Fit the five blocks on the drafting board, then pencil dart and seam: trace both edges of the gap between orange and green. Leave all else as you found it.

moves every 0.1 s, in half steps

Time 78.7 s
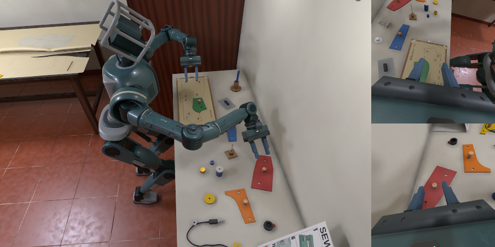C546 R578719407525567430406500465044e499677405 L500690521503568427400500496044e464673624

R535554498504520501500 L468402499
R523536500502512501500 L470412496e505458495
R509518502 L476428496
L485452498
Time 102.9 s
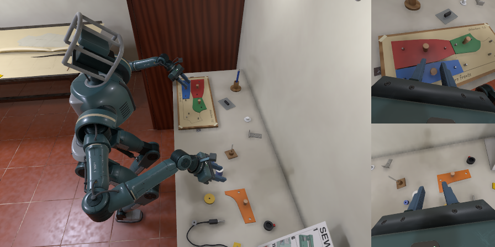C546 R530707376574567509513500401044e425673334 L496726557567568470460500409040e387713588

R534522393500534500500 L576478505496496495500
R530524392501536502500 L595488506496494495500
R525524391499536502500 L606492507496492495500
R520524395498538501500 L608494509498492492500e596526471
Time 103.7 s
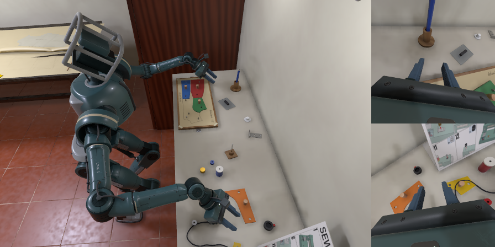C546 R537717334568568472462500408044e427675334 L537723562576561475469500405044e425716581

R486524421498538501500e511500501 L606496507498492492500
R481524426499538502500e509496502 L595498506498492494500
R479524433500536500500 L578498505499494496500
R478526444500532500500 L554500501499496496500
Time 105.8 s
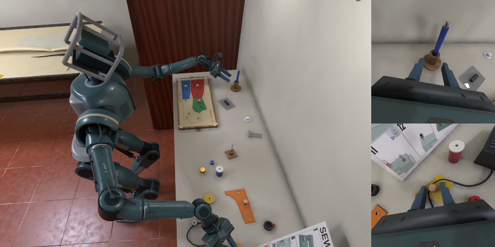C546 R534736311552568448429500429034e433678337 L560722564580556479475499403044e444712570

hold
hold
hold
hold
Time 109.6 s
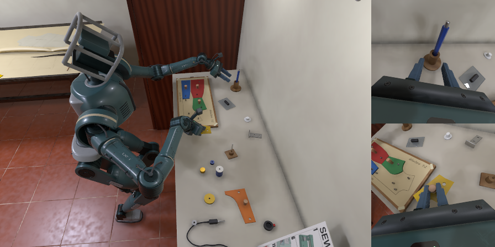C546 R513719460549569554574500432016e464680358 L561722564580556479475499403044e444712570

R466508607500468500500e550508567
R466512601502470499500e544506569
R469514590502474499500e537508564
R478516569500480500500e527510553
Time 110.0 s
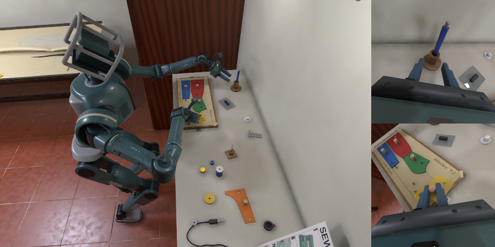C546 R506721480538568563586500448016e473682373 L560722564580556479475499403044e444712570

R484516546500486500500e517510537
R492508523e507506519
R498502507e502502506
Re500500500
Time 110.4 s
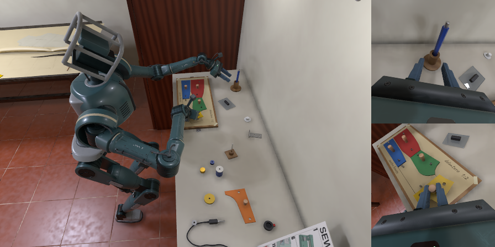C546 R503724488532568566590500456016e476683378 L560722564580556479475499403044e444712570

hold
hold
hold
hold
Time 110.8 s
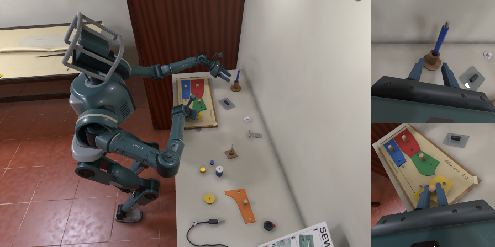C546 R503724488532568566590500456016e476683378 L560722564580556479475499403044e444712570

R499506502
R498512507
R496518509
R496520509
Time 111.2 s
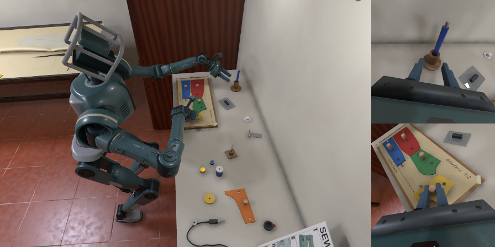C546 R503726489532568566590500456016e476684379 L560722564580556479475499403044e444712570

R496522507
R497522505
R501520502
R500518500
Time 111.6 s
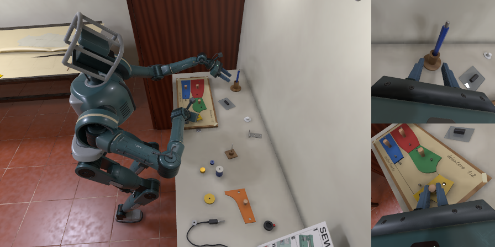C546 R502731491532568566590500456016e476688380 L560722564580556479475499403044e444712570

R500516500
R500512500
R500506500
hold
hold
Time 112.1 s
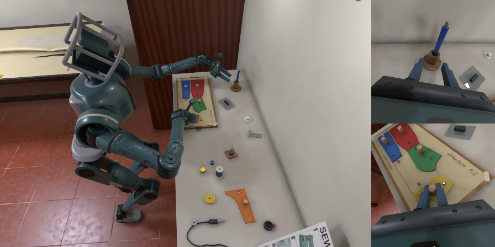C546 R502733491533568566590500456016e475689380 L560722564580556479475499403044e444712570

R500502500500500500510
R500502500500500500509
hold
hold
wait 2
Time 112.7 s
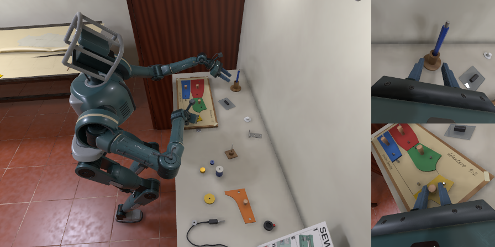C546 R503733491533568566590500456025e475689380 L560722564580556479475499403044e444712570

hold
hold
R499492498
R499478498e504480499
R504462493500504500519
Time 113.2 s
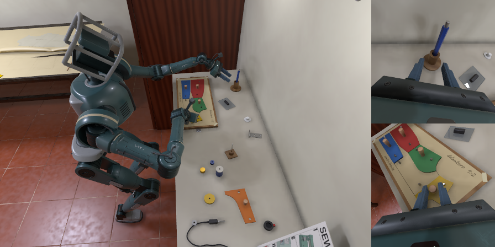C546 R502731490533568566590500456025e476688380 L560722564580556479475499403044e444712570

R510458483500512500500
R519462465500520500500
R525472449500526500500
R532480435500532500500
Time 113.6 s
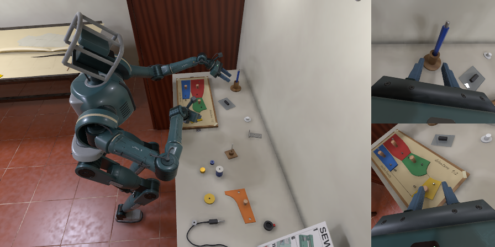C546 R507723481543568559581500441044e474684375 L560722564580556479475499403044e444712570

R534488430500536500500e482492466
R534492428498538501500
R534492428498540501500
R534494428500538500500
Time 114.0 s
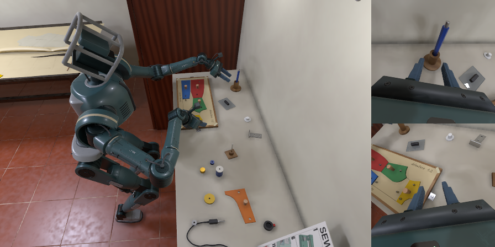C546 R514720466558568545561500421044e470683368 L560722564580556479475499403044e444712570

R533496426500538500500
R533496426498538501500
R533496426498538501500e486492479
R533496426500538500500e486490481
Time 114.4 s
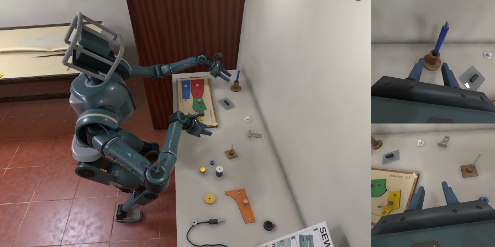C546 R521719450568568527537500407044e467683362 L560721564580556479475499403044e444712570

R533498424500538500500
R533498424500538500500
R531498427498538499500
R529500427498538501500
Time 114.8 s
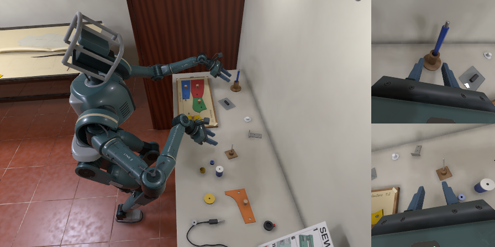C546 R528719434573568507509500400044e464683359 L560722564580556479475499403044e444712570

R529500425500540500500
R528500423500538500500e493494491
R529502425498538501500e496494493
R529502425498538501500e499496498
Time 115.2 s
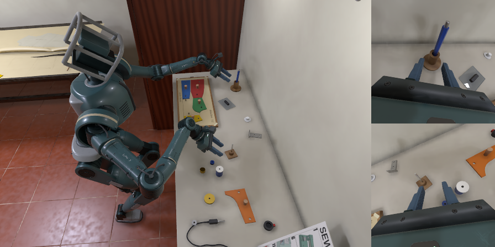C546 R534719419572568488483500401044e462682357 L560722564580556479475499403044e444712570

R527502426499538498500
R526502424499538498500
R527502426500538500500
R527502428500538500500
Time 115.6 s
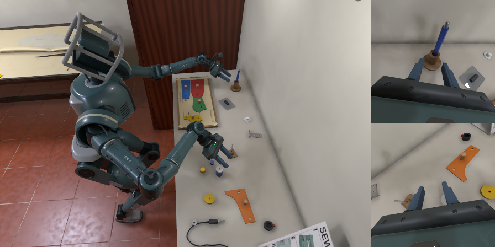C546 R540720401565568466453501412044e462683357 L560722564580556479475499403044e444712570

R525504426498538501500
R525506426498538501500
R526506428500538500500
R526506428500538500500
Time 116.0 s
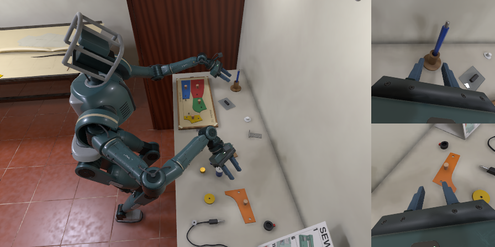C546 R546721385552568449430500429044e464683359 L560722564580556479475499403044e444712570

R523508427500538500500e513498515
R522510429498536499500e516496518
R521512434498534499500
R520514445500530500500
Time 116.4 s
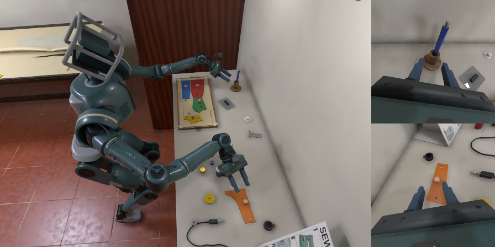C546 R551723370537568437413500450044e467683363 L560722564580556479475499403044e444712570

R515514456500522500500
R507512475500514500500
R503506489
hold
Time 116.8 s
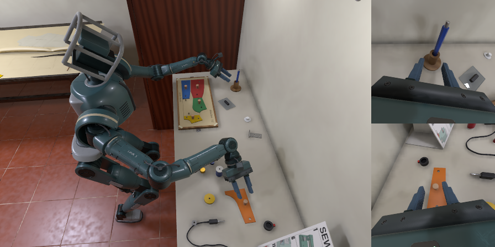C546 R552725365530568434409500458044e469684366 L560722564580556479475499403044e444712570

hold
R499510496499500498490
R500522492
R501530489
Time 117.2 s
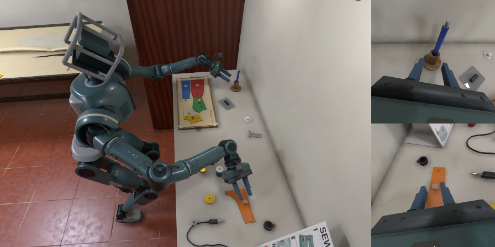C546 R552728364531568434409501458034e469685366 L560722564580556479475499403044e444712570

R503530489
R503530489
R503528489
R502522491
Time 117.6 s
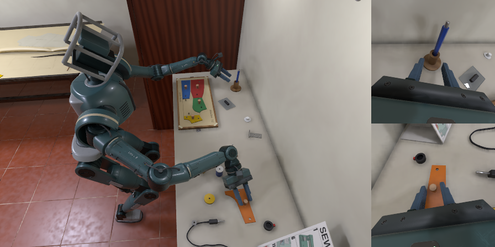C546 R553735361531568433409500458034e468687366 L560722564580556479475499403044e444712570

R503516495
hold
hold
R500500500
R499500498500500500466
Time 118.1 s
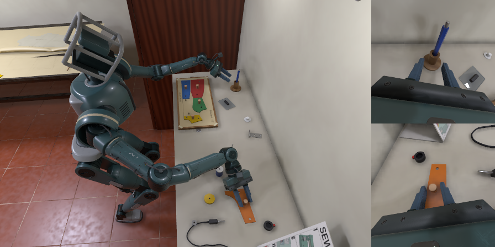C546 R553736361531568434409500458034e468688366 L560722564580556479475499403044e444712570

hold
R500500500
hold
hold
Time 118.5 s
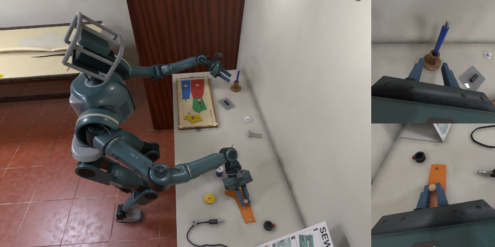C546 R553736361531568434409500458016e468688366 L560722564580556479475499403044e444712570

hold
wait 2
R500484500
R499466502
R494456510500494500500
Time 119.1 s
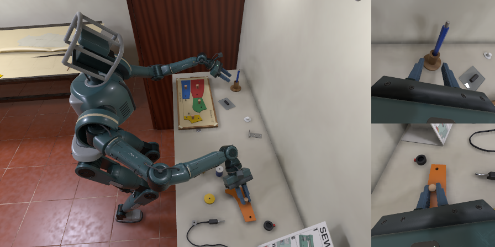C546 R553731361531568434409500458016e468687366 L560722564580556479475499403044e444712570

R488454524500486500500
R480460539500478500500
R473470553500472500500
R468478563500466500500
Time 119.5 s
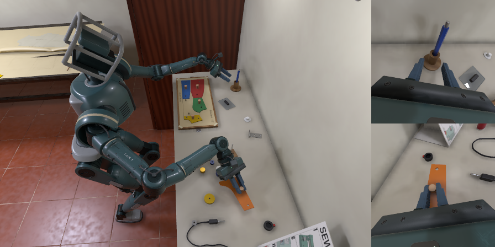C546 R549724369541568439417501444016e464684360 L560722564580556479475499403044e444712570

R465480568501464502500
R466484570501462502500
R466486570500462500500
R466490570500462500500
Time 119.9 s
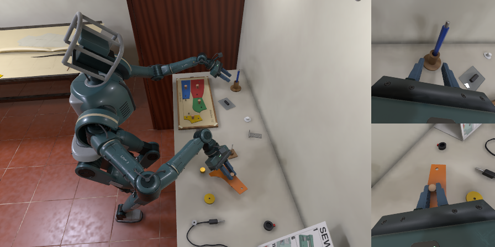C546 R540720386558568455438500421016e460683354 L560722564580556479475499403044e444712570

R468492569501462502500e488490487
R468494569501462502500e491490490
R466492572500462500500e491494490
R466494572500462500500
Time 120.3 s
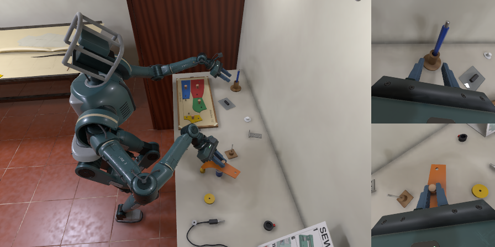C546 R534719399567568470460500408016e457681352 L560722564580556479475499403044e444712570

R468494569500462500500
R468494569502462501500
R468496571502462501500
R470496571500462500500
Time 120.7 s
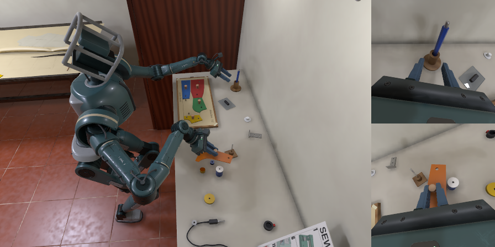C546 R527718415573568491487500401016e456681351 L560722564580556479475499403044e444712570

R470498571500462500500
R470498569500462500500e506496507
R470498569500462500500e505496503
R470498571502462499500e508496508
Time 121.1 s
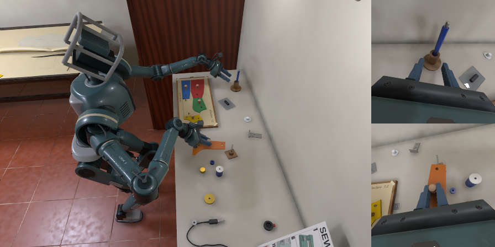C546 R520717432572568514520499402016e457681352 L560722564580556479475499403044e444712570

R471498568502462499500
R471498568500462500500
R471498568500462500500
R475500565500462500500
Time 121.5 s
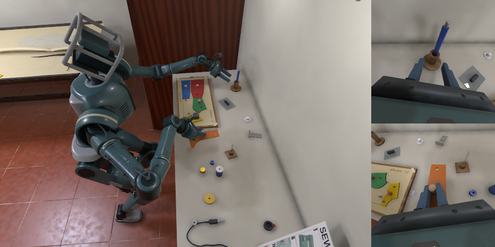C546 R514717447565568534546499411016e460681355 L560722564580556479475499403044e444712570

R475502567501462502500
R477502567501462502500e520494519
R477500565502462499500
R475500565502462499500
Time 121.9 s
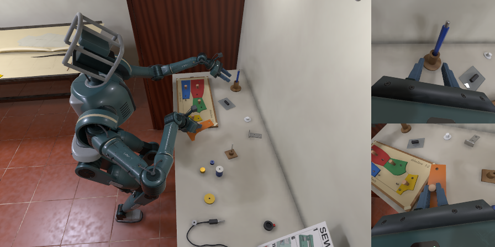C546 R508717461553568551569500428016e464681359 L560722564580556479475499403044e444712570

R475502565500462500500
R477502565500462500500
R478502562500462500500e523494531
R480502562500464500500e524492535
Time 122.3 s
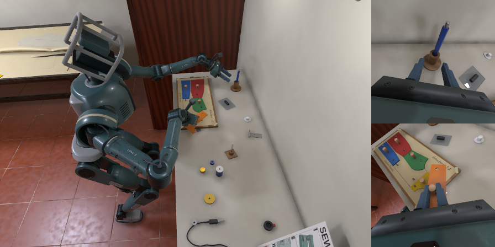C546 R503718475536568563587499451016e469681365 L560721564580556479475499403044e444712570

R480502562502464499500e524490535
R482504561502462499500
R483504559500462500500
R481502559500462500500
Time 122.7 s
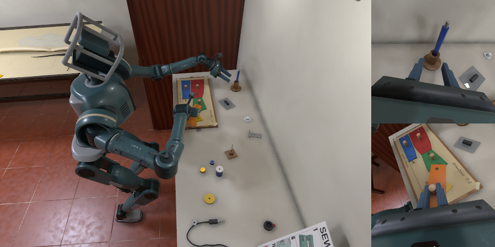C546 R500719487520568570596500473016e475679374 L561722564580556479475499403044e444712570

R481504559500462500500
R483504559500462500500
R483506559502462499500
R483506559502462499500
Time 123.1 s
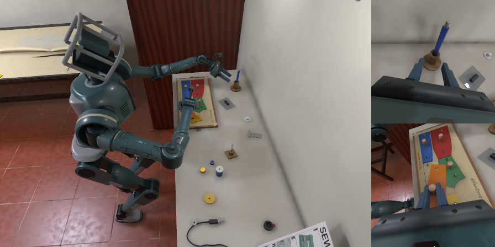C546 R495720501496568573600500505016e479682386 L560722564580556479475499403044e444712570

R485508556499462498500
R486510554499464498500
R488512547502468499500
R491514536502476499500
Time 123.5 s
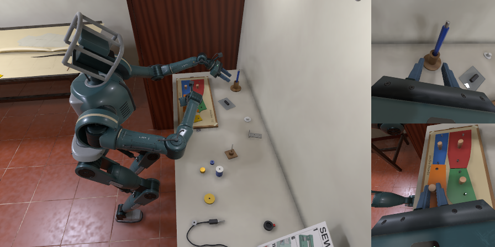C546 R492722512478568570595500531016e481687401 L560722564580556479475499403044e444712570

R494514524499484498500
R495508512499492498500
hold
R502500499
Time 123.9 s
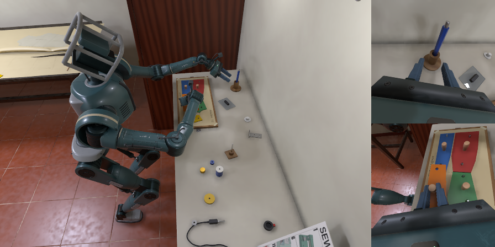C546 R491724515474568568593499536016e481689406 L560722564580556479475499403044e444712570

hold
hold
R500506500
R500512500
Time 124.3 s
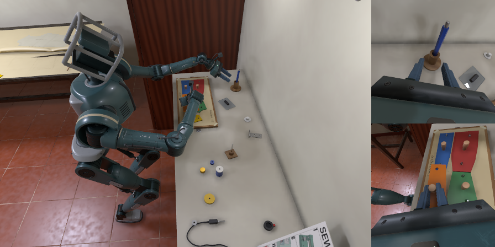C546 R492724515475568568593499535016e481689406 L560722564580556479475499403044e444712570

R500518500
R500522500
R498524501
R498522501
